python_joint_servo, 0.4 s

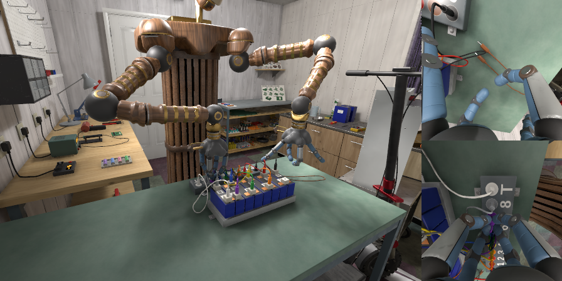R joints 47 70 -115 130 59 -85 -46, 439 -111 69, 1 0 -100, -71 71 0, 6, tips 0 -14 179, 15 0 179, 1 11 178, -10 2 178. L joints 48 103 -128 120 82 -51 42, 551 269 99, 0 0 -100, -89 46 0, 25, tips 0 22 163, 143 0 160, 0 -22 163, -143 0 160. Torso joints 438. Base. Camera 1189 -501 529, -84 42 -33, 45 90 1
right.servo_j([0.822, 1.228, -2.004, 2.275, 1.021, -1.487, -0.806])
right.gripper.move(0.006)
right.move_thumb(0.000, -0.014, 0.179)
right.move_index(0.015, 0.000, 0.179)
right.move_middle(0.001, 0.011, 0.178)
right.move_ring(-0.010, 0.002, 0.178)
left.servo_j([0.843, 1.795, -2.238, 2.086, 1.431, -0.883, 0.737])
left.gripper.move(0.025)
left.move_thumb(0.000, 0.022, 0.163)
left.move_index(0.143, 0.000, 0.160)
left.move_middle(0.000, -0.022, 0.163)
left.move_ring(-0.143, 0.000, 0.160)
torso.move(0.438)
base.move(0.000, 0.000, 0.000)

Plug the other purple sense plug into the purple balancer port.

right.servo_j([0.822, 1.207, -2.035, 2.240, 0.992, -1.460, -0.821])
right.gripper.move(0.000)
right.move_thumb(0.000, 0.005, 0.167)
right.move_index(-0.014, 0.000, 0.160)
right.move_middle(0.000, -0.014, 0.160)
right.move_ring(0.016, 0.000, 0.160)
left.servo_j([0.841, 1.794, -2.238, 2.080, 1.437, -0.883, 0.731])
left.move_thumb(0.000, 0.022, 0.162)
left.move_index(0.147, 0.000, 0.156)
left.move_ring(-0.147, 0.000, 0.156)
torso.move(0.437)
